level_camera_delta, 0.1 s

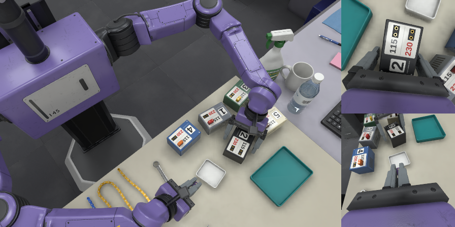R 39 806 178, 61 57 55, 67 -1 -74, 9. L 206 875 338, -22 90 -37, -87 0 50, 94. Camera 897, -4 89 46, 100 4 0

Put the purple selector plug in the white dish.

R519508518500500501491 L504473506
